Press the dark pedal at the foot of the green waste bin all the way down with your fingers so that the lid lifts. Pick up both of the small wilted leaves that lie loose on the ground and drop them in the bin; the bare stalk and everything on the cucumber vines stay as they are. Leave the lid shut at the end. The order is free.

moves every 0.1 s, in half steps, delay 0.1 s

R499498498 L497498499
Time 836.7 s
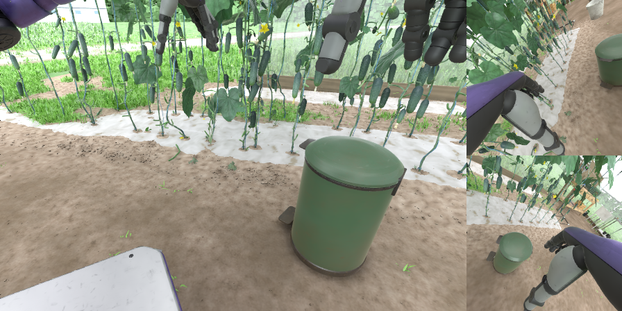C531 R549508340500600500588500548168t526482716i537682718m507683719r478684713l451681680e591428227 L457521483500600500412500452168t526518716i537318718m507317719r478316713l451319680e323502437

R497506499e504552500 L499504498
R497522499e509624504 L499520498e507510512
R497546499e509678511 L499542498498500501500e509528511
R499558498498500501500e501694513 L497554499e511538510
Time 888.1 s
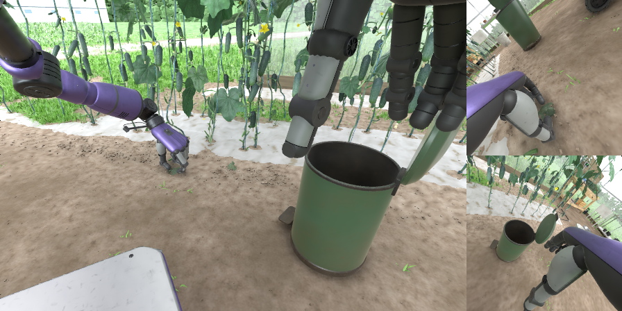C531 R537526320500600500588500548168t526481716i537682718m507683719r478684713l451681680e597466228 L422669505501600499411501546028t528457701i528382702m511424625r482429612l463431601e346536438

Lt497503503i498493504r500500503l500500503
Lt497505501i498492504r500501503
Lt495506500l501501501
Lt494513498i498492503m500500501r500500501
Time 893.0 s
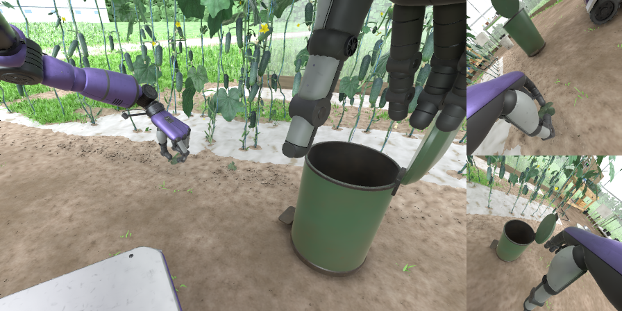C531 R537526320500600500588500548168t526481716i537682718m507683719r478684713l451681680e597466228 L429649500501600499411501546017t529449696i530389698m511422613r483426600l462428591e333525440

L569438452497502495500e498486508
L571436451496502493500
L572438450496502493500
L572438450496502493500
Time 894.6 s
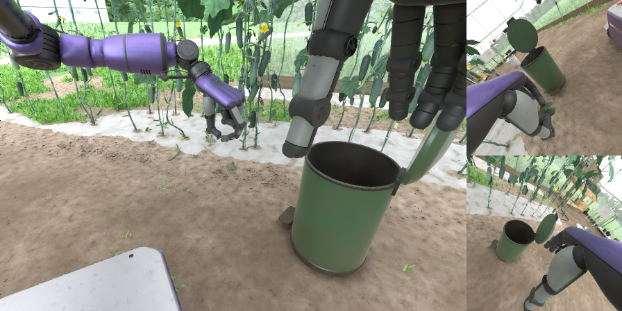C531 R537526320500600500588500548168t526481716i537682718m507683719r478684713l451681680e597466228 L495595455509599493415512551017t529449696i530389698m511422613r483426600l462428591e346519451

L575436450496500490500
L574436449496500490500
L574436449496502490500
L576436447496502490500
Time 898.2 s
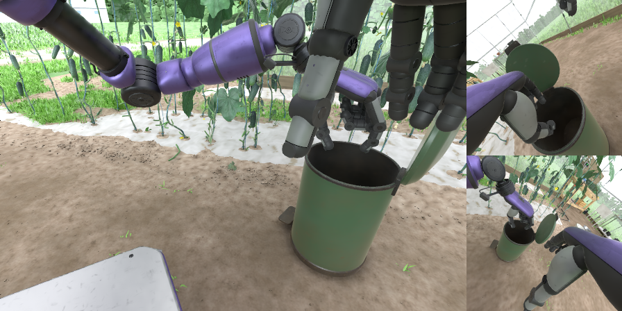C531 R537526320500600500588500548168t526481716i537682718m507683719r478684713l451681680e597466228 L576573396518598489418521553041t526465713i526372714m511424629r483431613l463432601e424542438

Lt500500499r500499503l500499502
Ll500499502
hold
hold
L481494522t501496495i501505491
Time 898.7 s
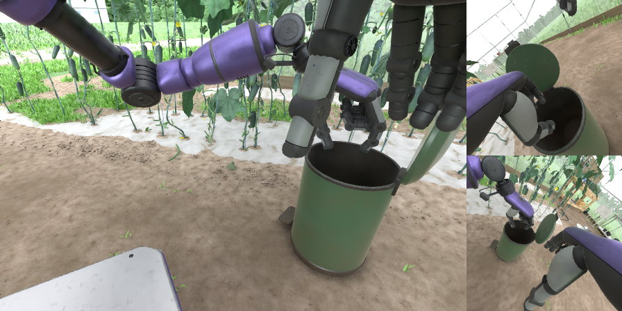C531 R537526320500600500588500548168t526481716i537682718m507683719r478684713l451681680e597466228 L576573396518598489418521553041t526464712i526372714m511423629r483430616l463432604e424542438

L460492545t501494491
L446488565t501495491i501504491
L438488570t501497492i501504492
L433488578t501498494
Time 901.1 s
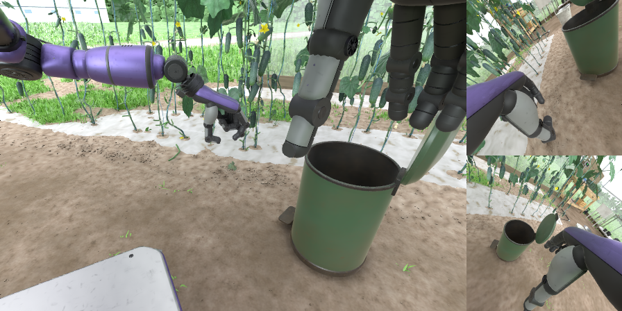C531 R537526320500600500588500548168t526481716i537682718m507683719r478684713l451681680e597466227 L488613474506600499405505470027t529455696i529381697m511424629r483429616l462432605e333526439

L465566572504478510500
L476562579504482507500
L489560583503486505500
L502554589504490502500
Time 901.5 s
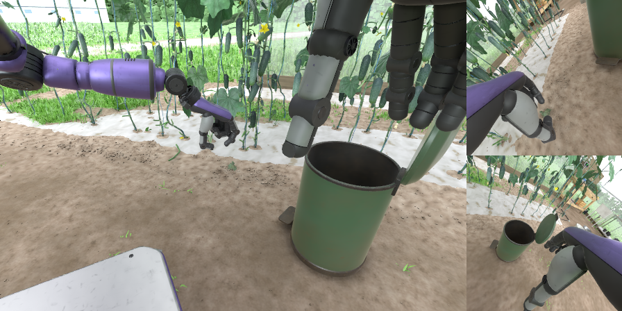C531 R537526320500600500588500548168t526481716i537682718m507683719r478684713l451681680e597466228 L481628491501600498411500455027t529455696i529381697m511424629r483429616l462432605e338532438

L512550587506494501500
L517542584
L519536575
L516528559
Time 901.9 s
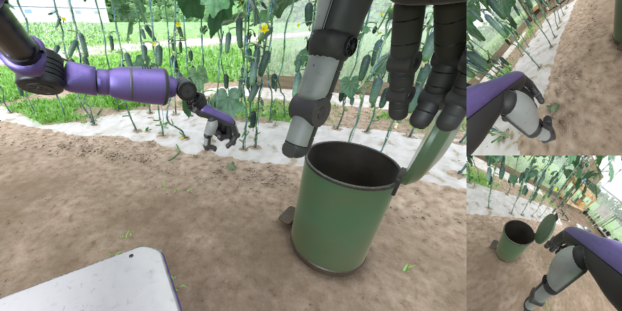C531 R537526320500600500588500548168t526481716i537682718m507683719r478684713l451681680e597466228 L484639509498600497412497453027t529455696i529381697m511424629r483429616l462432605e353536442

L512520542
L506508525
hold
hold
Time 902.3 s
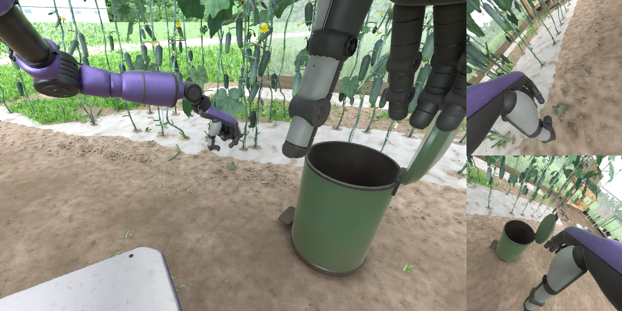C531 R537526320500600500588500548168t526481716i537682718m507683719r478684713l451681680e597466228 L487643517499600498412498453027t529455696i529381697m511423630r483429616l462432605e357537442

hold
L511518495502504499500
L522538491502510499500
L529556486502514499500
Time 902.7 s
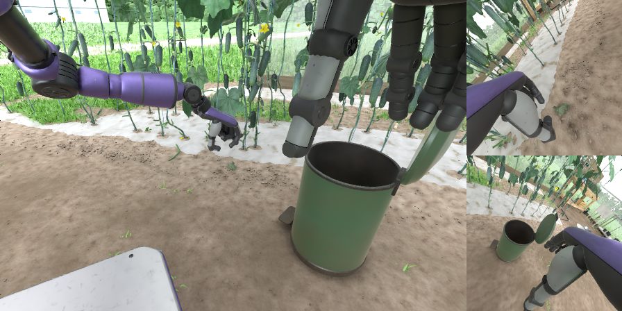C531 R537526320500600500588500548168t526481716i537682718m507683719r478684713l451681680e597466228 L488646517500600500411500454027t529455696i529381697m511423630r483429616l462432605e360539442

L532556487501516497500
L532554487502516496500
L527552487503512498500
L518548491503506498500
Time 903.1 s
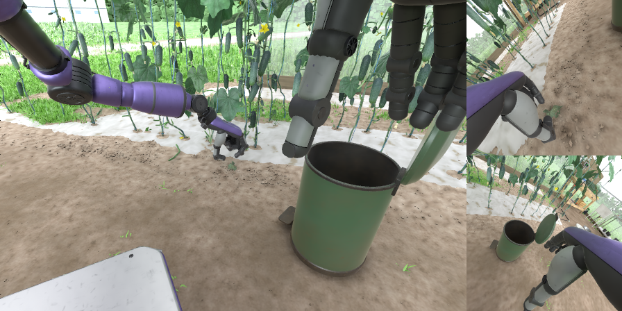C531 R537526320500600500588500548168t526481716i537682718m507683719r478684713l451681680e597466228 L495659514500600499406500466027t529455696i529381697m511423630r483429616l462432605e372544440

L508542497503502498500
L502534499
L499526498
L501512497
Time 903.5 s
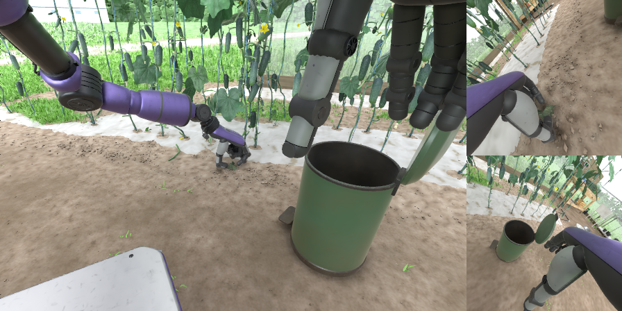C531 R537526320500600500588500548168t526481716i537682718m507683719r478684713l451681680e597466228 L497669513500600500405500468027t529455696i529381697m511423630r483429616l462432605e377547438

L499502498502500499500
Li499499502
Li499498502
Lt500496500i500502501
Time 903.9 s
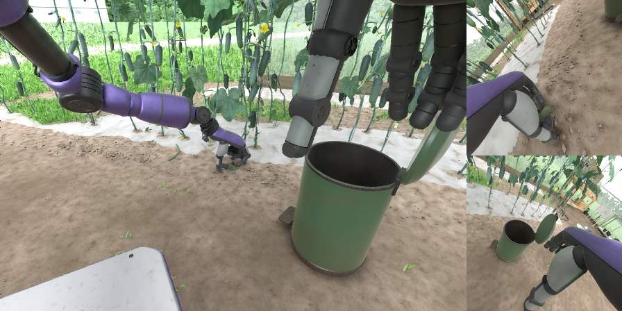C531 R537526320500600500588500548168t526481716i537682718m507683719r478684713l451681680e597466228 L497669513501600501405502468027t529456696i529382697m511424629r483429616l462432605e376548438

L499500498t500489500i500504501
L499498498
L497498499t500495500i500505500
L496500498498498501500t501501499i501502499m500500499r500500498l501500498
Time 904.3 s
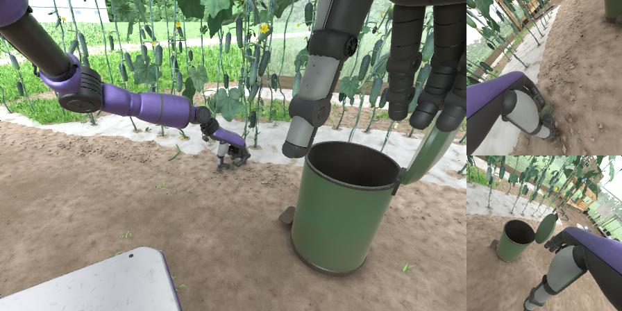C531 R537526320500600500588500548168t526481716i537682718m507683719r478684713l451681680e597466228 L497669513501600501405502468018t529448696i529384698m511424629r483429616l462432605e376548438

L494502494498486501500i500501499m500500497r500500496l501500497
L490502492500472500500m500500496r500499496l501499496
L491500489501466502500m500500496r500499496l500499497
L493500488501464502500t500499500i500501500m500500497
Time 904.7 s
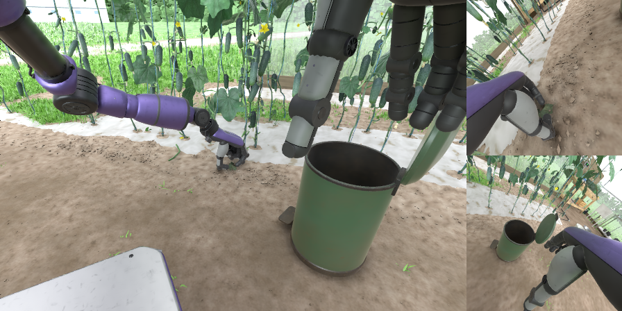C531 R537526320500600500588500548168t526481716i537682718m507683719r478684713l451681680e597466228 L496669512501600500413501452019t529449695i529385697m511423625r483429611l463431600e372550434

L495500489501466502500l500500499
L495500489501466502500t500499500m500500499
L495500489501466502500l501500499
L495500489501466502500
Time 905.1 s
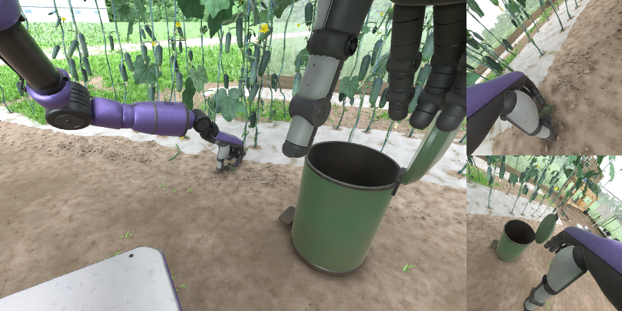C531 R537526320500600500588500548168t526481716i537682718m507683719r478684713l451681680e597466228 L495669510502600500429501429018t529449695i529386697m511423623r483429610l463430599e371559422

L497502488502466503500t500499500r500500499
L499502487502466503500
L497502488502466503500
L497502488502466503500i500501500
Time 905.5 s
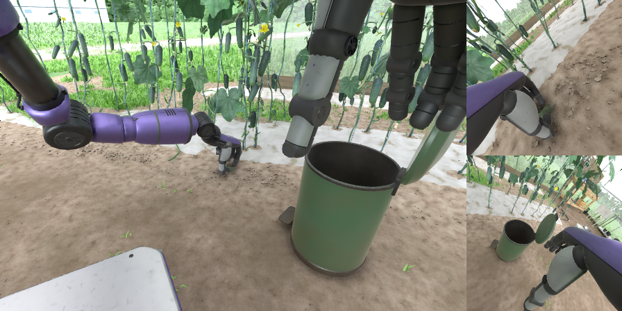C531 R537526320500600500588500548168t526481716i537682718m507683719r478684713l451681680e597466228 L494669507503600500451502413018t529448695i529385697m511423623r483429609l463430599e376568409

L497502488502466506500
L499502487502466506500
L498502485500466504500
L498502485500466504500
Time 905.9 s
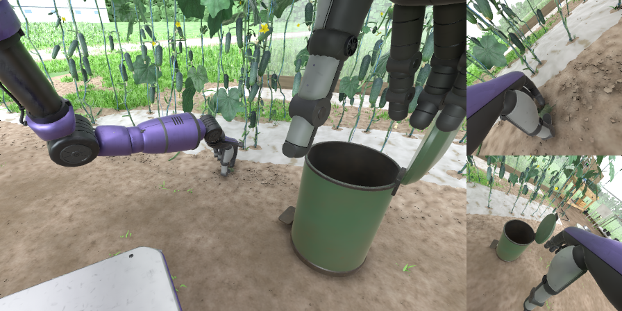C531 R537526320500600500588500548168t526481716i537682718m507683719r478684713l451681680e597466228 L493669505502600501476501403018t529448695i529386698m511423623r483429609l463430599e386574398

L497502488500466504500
L499502487500466504500
L497502488500464504500
L499502487500464504500
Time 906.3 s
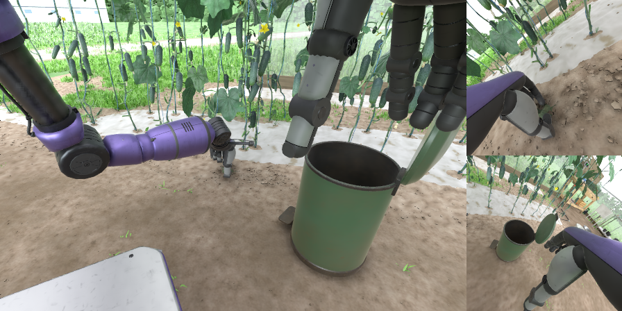C531 R537526320500600500588500548168t526481716i537682718m507683719r478684713l451681680e597466228 L492669503502600501503501400018t529448695i529386697m511423623r483429609l463430599e397577389

L499502487499466506500e556496502
L500502486498466504500e545490523
L500502488498466504500e546486528
L500502488498466504500e550484527
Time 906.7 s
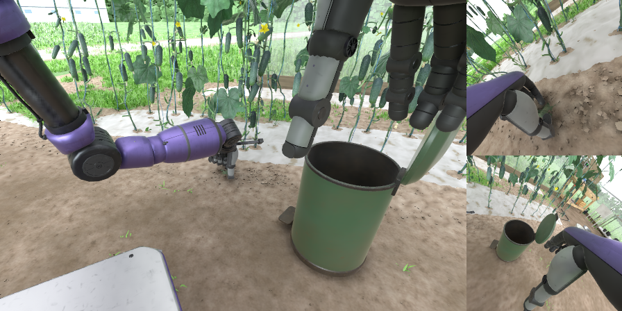C531 R537526320500600500588500548168t526481716i537682718m507683719r478684713l451681680e597467228 L492669500501600502530501405018t529448695i529386697m511423623r483429609l463430599e404577390

L500502488498466504500e559484522
L501502487497466502500e559482522
L503502486497464502500e557478530
L501502487497464502500e557476535
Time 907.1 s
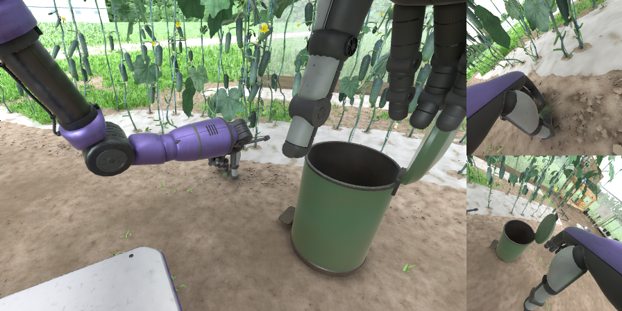C531 R537526320500600500588500548168t526481716i537682718m507683719r478684713l451681680e597466228 L492669497501600502555502416018t529448695i529386697m511423623r483429609l463430599e413574393

L502502489497466502500e560474535
L502502489497466502500e567472527
L504502488497466502500
L506500487496466500500
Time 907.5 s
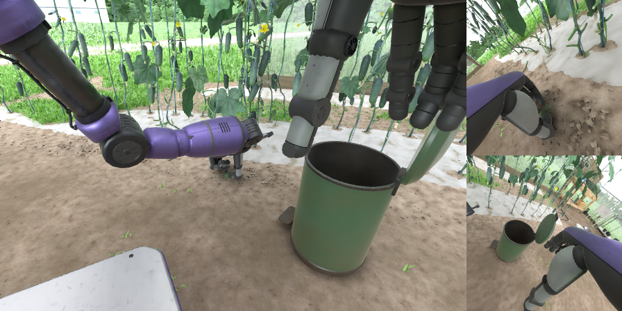C531 R537526320500600500588500548168t526481716i537682718m507683719r478684713l451681680e597466228 L493669495500600503575502434018t529449695i529386697m511423623r483429609l463430599e424570397

L507500489496464500500
L507502489497468502500
L505502492498480504500
hold
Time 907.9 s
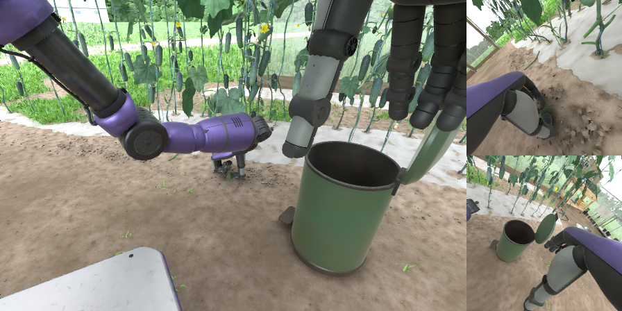C531 R537526320500600500588500548168t526481716i537682718m507683719r478684713l451681680e597466228 L494669494499600501588501452018t529449695i529386697m511423623r483429609l463430599e436565399

L500500496
hold
L498500497499498498500
L499500498499490498500
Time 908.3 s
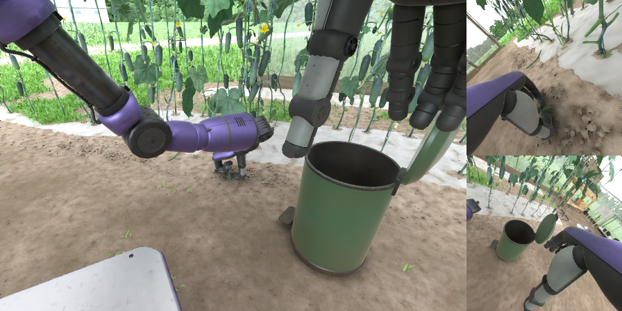C531 R537526320500600500588500548168t526481716i537682718m507683719r478684713l451681680e597466228 L494669493499600501588501453018t529449695i529386697m511423623r483429609l463430599e436565399

L501500497500482500500
L501500497500478500500
L501500494500478500500
L506500487498486501500
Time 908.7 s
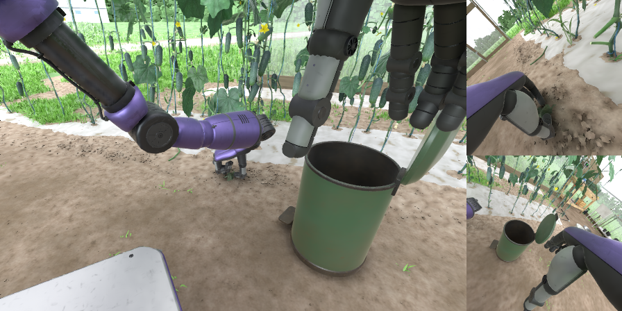C531 R537526320500600500588500548168t526481716i537682718m507683719r478684713l451681680e597466228 L494669493499600501594501467018t529449695i529386697m511423623r483429609l463430599e442561401

L514502477
L518504472
L520504471
L520504471
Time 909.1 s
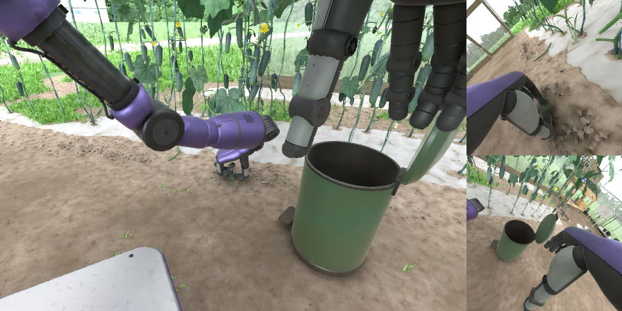C531 R537526320500600500588500548168t526481716i537682718m507683719r478684713l451681680e597466228 L498669488499600501595501469018t529449695i529385697m511423623r483429609l463430599e445560399

L519506474
L519504474499500498500
L519504474
L513504480i500501500
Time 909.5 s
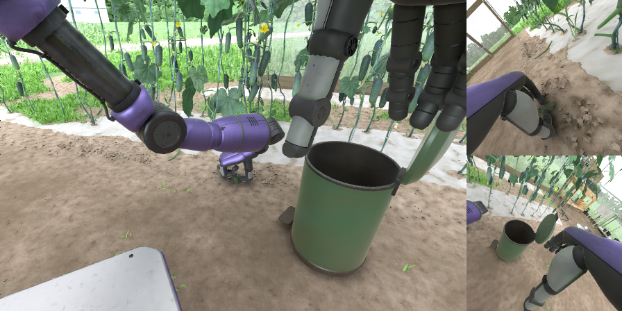C531 R537526320500600500588500548168t526481716i537682718m507683719r478684713l451681680e597466228 L502669483499600501595502469019t529449695i529384697m511423623r483429609l463430599e447561396

Lt500501500i500499500
Lt500502500i500498500
Lt499504500i499497502
Lt500505500i499496504
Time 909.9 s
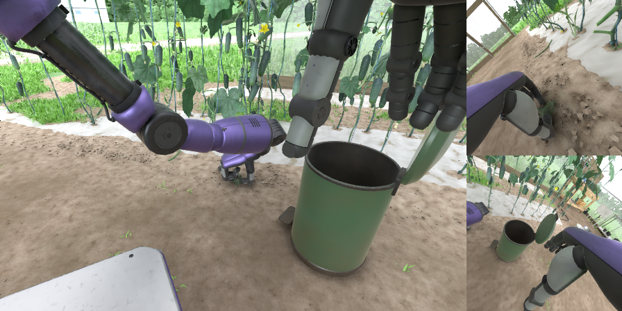C531 R537526320500600500588500548168t526481716i537682718m507683719r478684713l451681680e597466228 L502670482499600501595501469021t529451695i529383697m511423623r483429609l463430599e448560396

Lt499507507i498493511m500500503r500500503l500501503
Lt498507508i498492511m500500505r500500504
L497504499i497490510m500500505l500500503
Lt498501502i497489507r500501503l500500503
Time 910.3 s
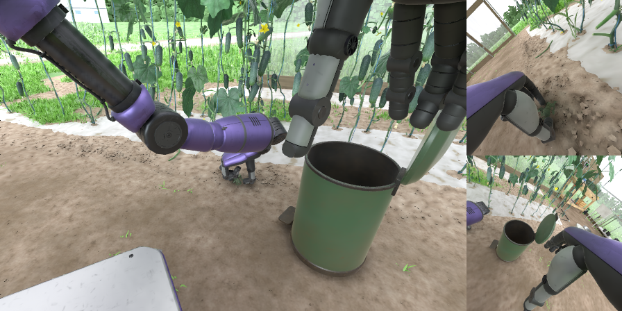C531 R537526320500600500588500548168t526481716i537682718m507683719r478684713l451681680e597466228 L503668482498600501595502469030t527459703i528383706m511424628r483429613l463431602e448560396

Li498487506m499500502
Lt500501500i497485505
Lt501502499i498484504r499500501
L491516501498504497500i497483504l501500500
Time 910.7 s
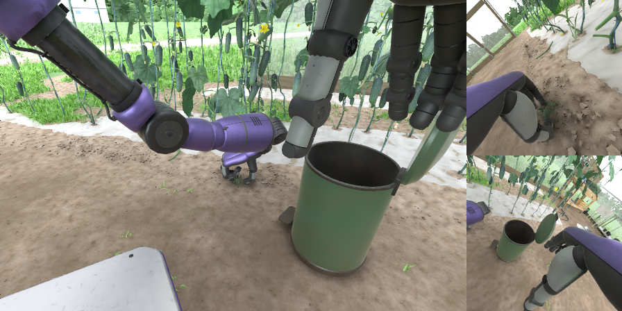C531 R537526320500600500588500548168t526481716i537682718m507683719r478684713l451681680e597467228 L504668482498600502595503469030t527459703i527382707m511424629r483430615l462431604e449560396

L491514501498508497500i497482504
L488514503498510497500t500499500i497481504
L489514505496510498500t500499500i497481504
L488518507496510498500i497481503
